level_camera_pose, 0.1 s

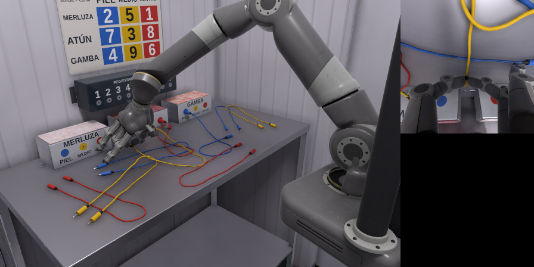R -256 454 992, -35 89 29, -71 -6 -70, 4, tips 0 -16 158, 30 103 173, 0 11 160, -30 94 177. Base. Camera 475, -1 39 92, 100 2 0
R436614498465589529429494430004t500500500i500500500m500500500r500500500 B500500500

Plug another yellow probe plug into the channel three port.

R436616498465589529428495430000t500509495i500505497m500487492
